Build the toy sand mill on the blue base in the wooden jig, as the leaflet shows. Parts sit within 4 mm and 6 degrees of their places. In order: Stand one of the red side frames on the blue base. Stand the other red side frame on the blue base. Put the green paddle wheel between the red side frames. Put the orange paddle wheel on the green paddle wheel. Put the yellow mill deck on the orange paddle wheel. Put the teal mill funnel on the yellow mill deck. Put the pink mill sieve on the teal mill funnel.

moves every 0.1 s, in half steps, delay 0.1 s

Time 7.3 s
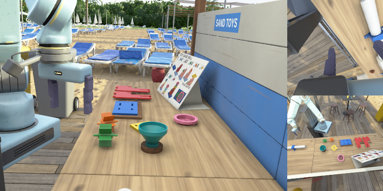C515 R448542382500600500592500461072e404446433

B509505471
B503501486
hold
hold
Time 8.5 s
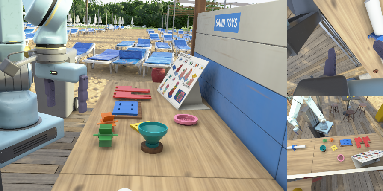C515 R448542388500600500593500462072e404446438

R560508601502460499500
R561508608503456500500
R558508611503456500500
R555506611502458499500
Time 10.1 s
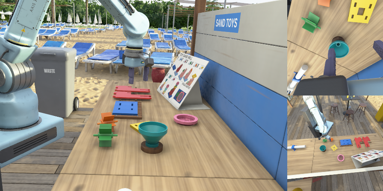C515 R489551487497600503563500578072e430450456

R519518623503466500500
R515522622503468500500
R512524621500470500500
R509526621500472500500
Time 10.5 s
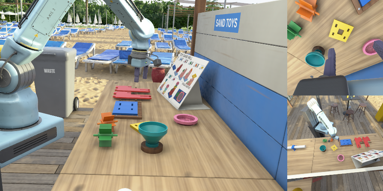C515 R493555514495600502541500591072e444457465

R506528621501474502500e556550563
R505530617501476502500e552554566
R502532619502478499500
R499534622502478499500
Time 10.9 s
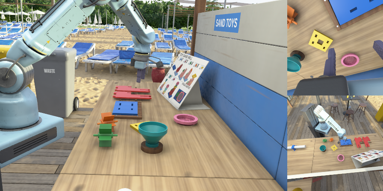C515 R494561541494600501523500597072e456468480

R498536618501480502500
R497540616501484502500
R494542616500486500500
R491544616500488500500
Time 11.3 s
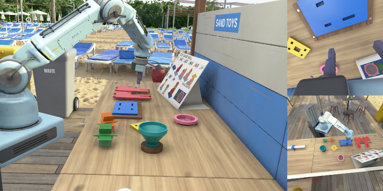C515 R494570567493600500509500600072e462482499

R490546614502490499500
R488548613502492499500
R487548611500492500500
R487550605500494500500
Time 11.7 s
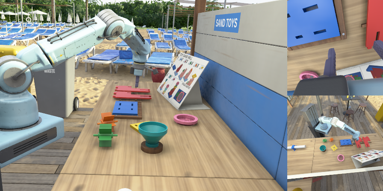C515 R492580592493600500501500600072e462499520

R487544590
R490536574
R493534551
R495538528
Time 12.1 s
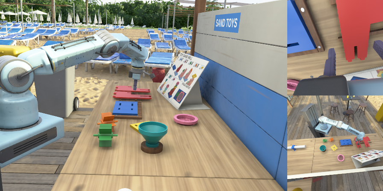C515 R489589611493600500499500600072e455519539

R498528510
R500512503
R500502500
hold
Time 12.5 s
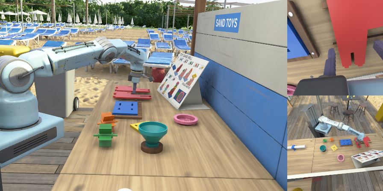C515 R488594613493600500499500600072e453527543

hold
R498508501
R497524505500500503500
R495530504501500504500
R497528503
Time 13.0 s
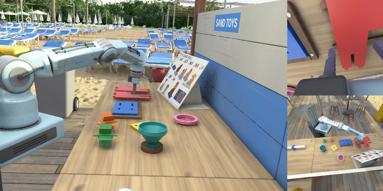C515 R488596613492600500499500600072e453529544

R497524500
R496530501
R497524500
hold
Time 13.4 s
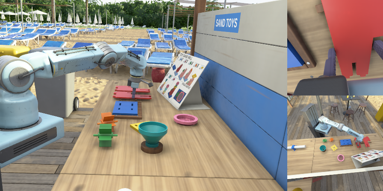C515 R487602614491600500499500600072e453533544

hold
hold
hold
R500500500500500500460
R500500500500500500460
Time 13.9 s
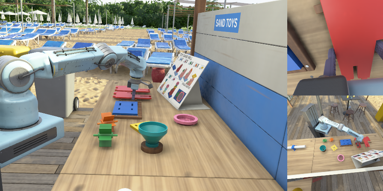C515 R487604614491600500499500600072e453534544

R500500500500500500460
R500500500500500500490
R500500500500500500490
R500500500500500500490
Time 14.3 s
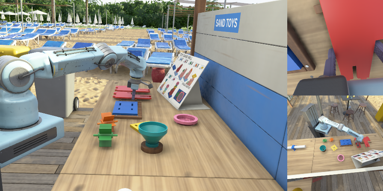C515 R487604614491600500499499600069e453534544

R500496500
R500476500
R502458499500500497500
R504456499500500484500
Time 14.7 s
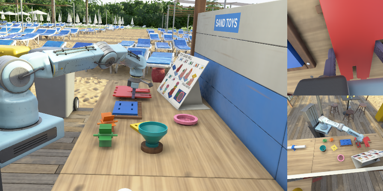C515 R487600614491600500499500600069e453532544

R506460495499500472500e499424483
R505458488500500460500e493404477
R507454478501500455500e482396476
R505448469501500452500
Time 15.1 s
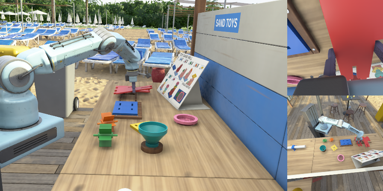C515 R489591612515599500499500600069e452516541

R505444459502500451500
R503440448501500449500
R501436433500500445500
R499432422500500445500
